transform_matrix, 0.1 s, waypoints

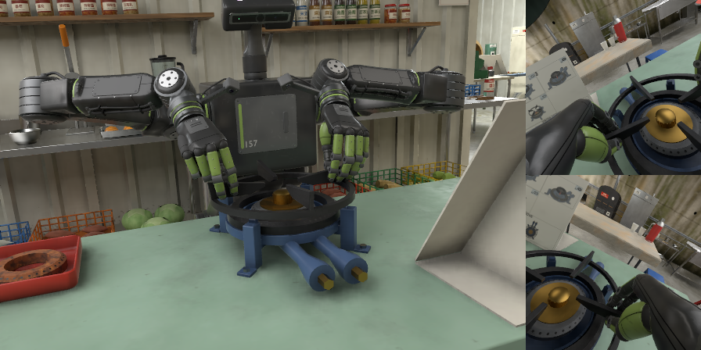R 461 -200 112, 16 22 -96, 99 -2 16, 2, tips 13 38 124, 22 55 125, 1 55 125, -10 43 56, -22 42 51. L 458 1 112, 14 -23 -96, -99 3 -16, 2, tips 15 -42 124, 20 -59 126, 4 -58 125, -12 -59 122, -28 -55 110. Base. Camera 1195 -368 325, -92 29 -25, 31 95 -5
right matrix: -0.013 0.987 0.159 0.461 0.975 -0.023 0.222 -0.200 0.223 0.158 -0.962 0.112; gripper: 0.002; thumb: 0.013 0.038 0.124; index: 0.022 0.055 0.125; middle: 0.001 0.055 0.125; ring: -0.010 0.043 0.056; little: -0.022 0.042 0.051
left matrix: -0.069 -0.987 0.145 0.458 -0.971 0.034 -0.235 0.001 0.227 -0.157 -0.961 0.112; gripper: 0.002; thumb: 0.015 -0.042 0.124; index: 0.020 -0.059 0.126; middle: 0.004 -0.058 0.125; ring: -0.012 -0.059 0.122; little: -0.028 -0.055 0.110
base: 0.000 0.000 0.000

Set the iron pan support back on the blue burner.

right matrix: -0.011 0.987 0.160 0.461 0.975 -0.025 0.221 -0.201 0.222 0.159 -0.962 0.104; gripper: 0.000; thumb: 0.018 0.068 0.109; index: 0.021 0.040 0.118; middle: 0.005 0.041 0.117; ring: -0.011 0.042 0.056; little: -0.021 0.041 0.051
left matrix: -0.068 -0.987 0.147 0.458 -0.971 0.032 -0.237 0.001 0.229 -0.159 -0.960 0.104; gripper: 0.000; thumb: 0.017 -0.070 0.110; index: 0.020 -0.042 0.118; middle: 0.005 -0.049 0.120; ring: -0.012 -0.056 0.121
